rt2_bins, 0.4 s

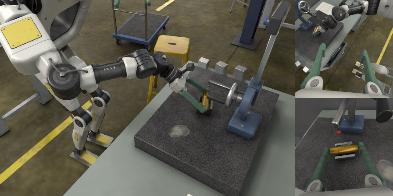R 820 -107 977, 78 18 -59, 23 -97 0, 100. L 420 30 1257, 32 -60 -73, -93 -35 -11, 124. Camera 958 -894 1694, -33 65 -68, 89 45 0

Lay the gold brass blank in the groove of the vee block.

0 128 127 126 127 129 129 1 128 128 128 128 128 128 0
